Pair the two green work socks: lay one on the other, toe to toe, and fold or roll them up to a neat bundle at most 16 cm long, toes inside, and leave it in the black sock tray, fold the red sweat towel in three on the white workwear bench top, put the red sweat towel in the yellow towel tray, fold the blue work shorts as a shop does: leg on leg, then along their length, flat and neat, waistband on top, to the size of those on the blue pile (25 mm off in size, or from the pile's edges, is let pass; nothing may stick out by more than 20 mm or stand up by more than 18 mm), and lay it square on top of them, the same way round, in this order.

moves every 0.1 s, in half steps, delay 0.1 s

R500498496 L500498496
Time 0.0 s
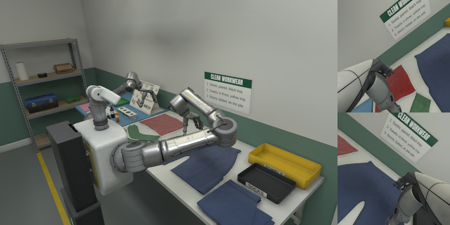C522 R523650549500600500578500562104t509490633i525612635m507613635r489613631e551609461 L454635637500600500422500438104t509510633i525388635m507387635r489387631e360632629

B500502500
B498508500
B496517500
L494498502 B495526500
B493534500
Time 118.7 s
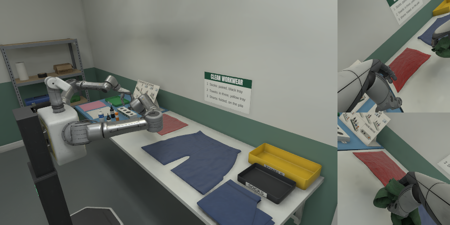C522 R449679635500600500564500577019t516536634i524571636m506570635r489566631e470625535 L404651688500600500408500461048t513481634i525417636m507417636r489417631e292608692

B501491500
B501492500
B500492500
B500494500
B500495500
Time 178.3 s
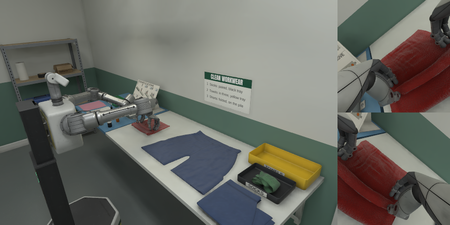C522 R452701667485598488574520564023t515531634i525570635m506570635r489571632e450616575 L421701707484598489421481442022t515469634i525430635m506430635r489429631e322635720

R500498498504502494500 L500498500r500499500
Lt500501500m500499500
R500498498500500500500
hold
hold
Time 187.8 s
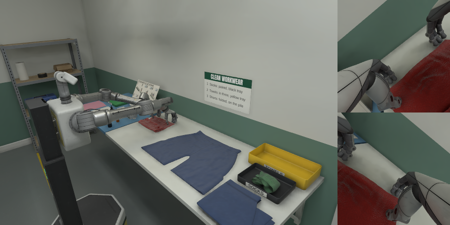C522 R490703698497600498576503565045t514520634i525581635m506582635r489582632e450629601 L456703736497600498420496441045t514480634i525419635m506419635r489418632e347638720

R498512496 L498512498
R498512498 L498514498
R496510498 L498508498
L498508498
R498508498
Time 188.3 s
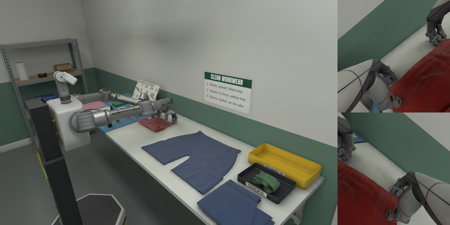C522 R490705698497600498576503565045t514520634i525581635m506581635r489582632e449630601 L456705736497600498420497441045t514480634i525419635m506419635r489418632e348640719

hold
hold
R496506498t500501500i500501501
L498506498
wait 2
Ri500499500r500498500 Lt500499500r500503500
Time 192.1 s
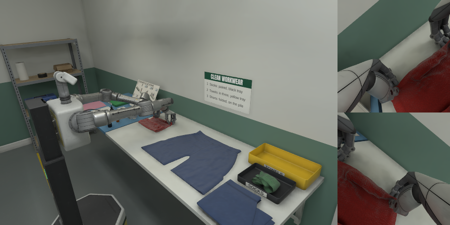C522 R488705697494600495576508565004t518546631i525565634m506566634r489563632e449630601 L456705736494600495420492441000t518453631i524439634m507435634r489438631e350639718

Rt500507498m500498500 L498506500t500493497i499505498m499503499r500501500
Rt500507498r500499500 Lt500493497
Rt500507497 Lt500493497r500501500
Rt500507497i499492498m500497499 Lt500493498
Rt500507497 L498502500t500493498i500504499
Rt500507497 L498496500t500493498m500503499
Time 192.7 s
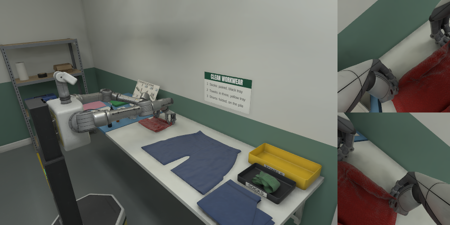C522 R488705697494600495576508565003t518546631i525564634m506566634r489563632e449630601 L456705736493600495420492441000t518453631i524440633m506436634r489439631e350639718

Rt500508497 L498490500t500492497i500505499r500501500
Rt500508497 L498486500t500492497m500504499
Rt500508497 L498486498t499495498i499503499m500503499
Rt500508497 L496490496502502498500t499503501i499500500m500499501r500498500
Rt500508497 L496494494t497512503i500495501m500495502r500494500
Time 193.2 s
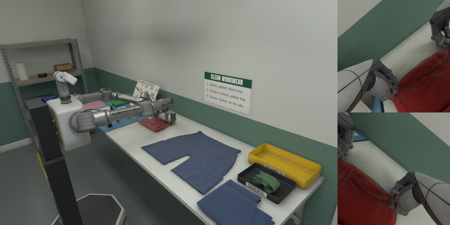C522 R489705697494600495576508565003t518545631i525564634m506565634r489563632e449630601 L456703736494600495420492441000t519451631i524440634m506439633r489440631e349638719

Rt500508497 L494498496502500498500t497515503i501493501m500493502r500492500
Rt500508497 L494498496502500498500t498511502i501494501m500496501r500495500
Rt500508497 L494498496502500498500t498509501i500494500m500495500r500495500
Rt500508497 L496496496502500496500t499503500i500498500m500498500r500498500
Rt500508497 L496498496t499505500i500495500m500495500r500495500
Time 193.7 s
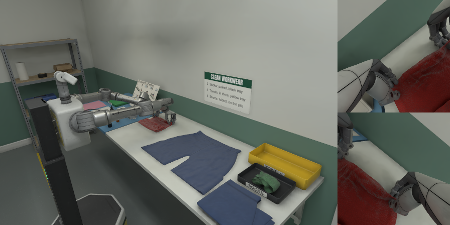C522 R489705697494600495576508565003t518545631i525564634m506565634r489563632e449630601 L455702735496600497420495441020t516467634i525431635m506431635r489431631e347638720

Rt500508497 L496498494502500498500t500502500i500498500m500498500r500498500
Rt500508497 L494498494502500498500t499505500i500495500m500495500r500495500
Rt500508497 L494498496t500503500i500498500m500498500r500498500
Rt500508497 L494498496502500496500t499505500i500495500m500495500r500495500
Rt500508497 L496496496t500502500i500498500m500498500r500498500
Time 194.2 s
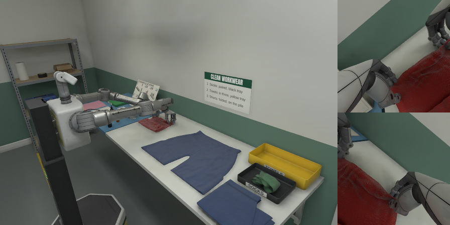C522 R489705697494600495576508565003t518545631i525564634m506565634r489563632e449630601 L454702734498600499419498441030t515472634i525426635m506426635r489425631e345639721

Rt500508497 L496498496502500498500t499505500i500495500m500495500r500495500
Rt500508497 L498496496502500498500t499507500i500493500m500493500r500493500
Rt500508497 Lt499507500i500493500m500493500r500493500
Rt500508497 L498498498
Rt500508497
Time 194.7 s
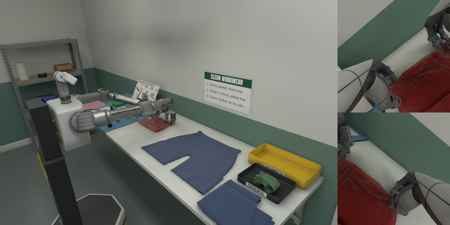C522 R489705697494600495576508565003t518545631i525564634m506565634r489563632e449630601 L453702734499600500420500441047t513480634i525418635m506417635r489417631e344639722

Rt500508497
Rt500508497
Rt500508497
Rt500508497 L500500498
Rt500508497
Rt500508497 L500500498
Rt500508497
Rt500508497
Rt500508497
Rt500508497 L506500500500500498500
Rt500508497 L514502503
Rt500508497 L512504503
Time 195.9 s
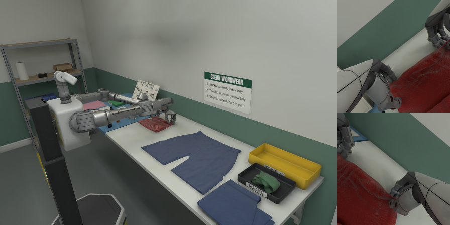C522 R488705697494600495576508565003t518545631i525564634m506565634r489563632e449630601 L455702734500600500420500441048t513481634i525417635m506417635r489416631e345640721

Rt500508497 L506504500
Rt500508497 L500506498
Rt500508497 L500508498
Rt500508497
Rt500508497
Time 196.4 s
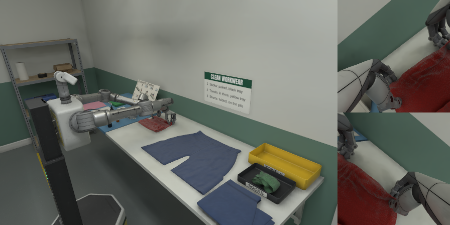C522 R489705697494600495576508565003t518545631i525564634m506565634r489563632e449630601 L456704735500600500420500441048t513481634i525417635m506417635r489416631e346641720

Rt500508497
Rt500508497
Rt500508497
Rt500508497 L498504498
Rt500508497 L498508498
Rt500508497
Rt500508497 L500504498
Rt500508497 L500506498t500501500
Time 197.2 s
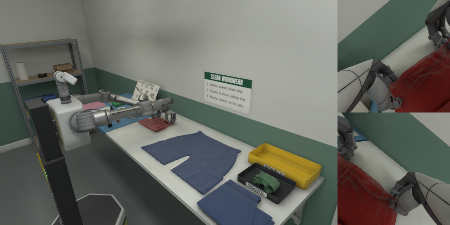C522 R488705697494600495576508565003t518545631i525564634m506565634r489563632e449630601 L456705735500600500420501441048t513481634i525417635m506417635r489416631e346641720

Rt500508497
Rt500508497 L498506498
Rt500508497
Rt500508497 L498508498
Rt500508497 Lm501499501
Rt500508497
Rt500508497
Rt500508497 Lt500499500i500501500m500501500r500502500
Rt500508497 L496506498t500497500i500502500r500504500
Rt500508497 L496506496t501490499i500505500m500503500r500506500
Rt500508497 L494508496t501484498i499508499m500505500
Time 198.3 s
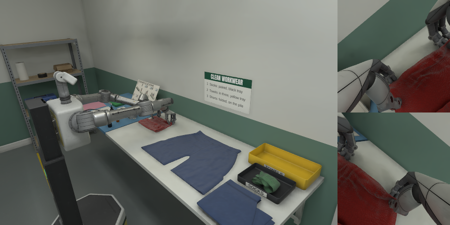C522 R488705697494600495576508565003t518545631i525564634m506565634r489563632e449630601 L456705735500600500420501441046t513481634i525419635m507418635r489419631e346641720

Rt500508497 L494508496t501483497i499509498m500505499r500504500
Rt500508497 L494506496t501486497i499508498m500506499r500504500
Rt500508497 L494506496t500491498i500506499m500506499r500505500
Rt500508497 L494506496t499494499i500505500r500504500
Rt500508497 L494506496t499495499i500505500m500504500r500504500
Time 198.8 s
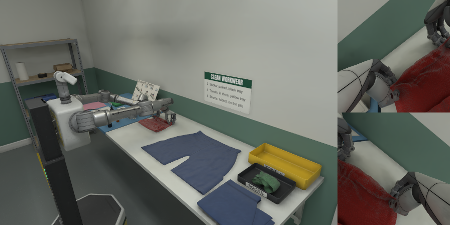C522 R488705697494600495576508565003t518545631i525563634m506565634r489563632e449630601 L455705734501600501419501441018t517462631i524430633m507426633r489427631e345642721

Rt500508497 L494506496t499495499m500504500r500503500
Rt500508497 L494506494t499495499i500504499m500504500r500504500
Rt500508497 L494506494t499495499i500504499m500504500
Rt500508497 L494508496t499495499i500505499r500503500
Rt500508497 L494508496498500502500t499495498m500504500
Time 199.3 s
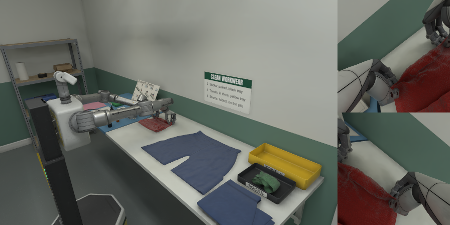C522 R488705697494600495576508565003t518545631i525564634m506565634r489563632e449630601 L454705733501600501420501441011t517459631i524433634m507430633r489432631e344642721

Rt500508497 L492508495t499495498r500502500
Rt500508497 L492508495t499495499i499505499
Rt500508497 L492508495t499494499
Rt500508497 L492508495t499494499r500501500
Rt500508497 L492510495498500502500t500493498i500506498m499504500r500502500
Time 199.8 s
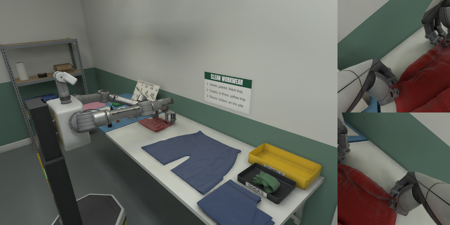C522 R488705697494600495576508565003t518545631i525564634m506565634r489563632e449630601 L453705733500600500419500441010t517458631i524433634m507431633r489434631e343642721

Rt500508497 L494510496t500494498
Rt500508497 L494510496t500494498
Rt500508497 L492510493t500493498
Rt500508497 L492510493t500493498
Rt500508497 Lt500493498i499506499m500504500
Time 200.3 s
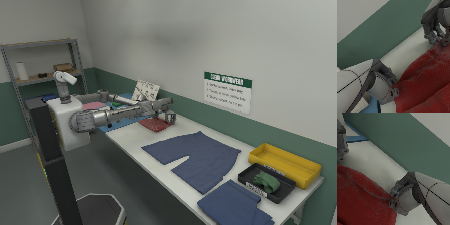C522 R488705697494600495576508565003t518545631i525564634m506565634r489563632e449630601 L452705732500600500419500441009t517458631i525434634m506432634r489436631e342642722

Rt500508497 Lt500493498i499507499
Rt500508497 L496510498t500493498r500501500
Rt500508497 Lt500492498i499507498m500505500r500502500
Rt500508497 L496510498t500491497
Rt500508497 Lt500491497i500508498
Rt500508497 Lt500491497m500505499r500501500
Rt500508497 Lt500490497
Rt500508497 Lt500490497r500501500
R496506496t500508497 L496510498t500490496i499508497m500505499r500501500
R496504496t500508497 L496506498t500490496
R494498496500500500500t500508497 L496502498t500490496r500501500
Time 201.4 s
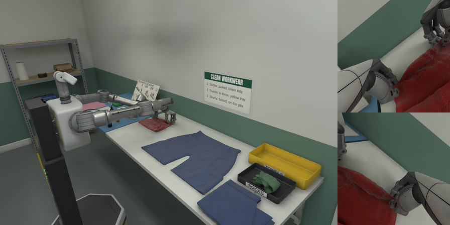C522 R488705697494600495576508565003t518545631i525564634m506565634r489563632e449630601 L452705732500600500419500441008t517459632i525436635m506434634r489438631e342642722

R492488493502500498500t500508497 L498492500t500489497
R491478491502500496500t500508497r500499500 L498482500502498500500t500489497
R491468487504500494500t500508497 L498470500502498498500t500489497
R485466485506500494500t500508497 L498466498502500496500t501489496i499508497m500506498r500502500
R485466485507500492500t500508497 L496466498504500496500t501488496
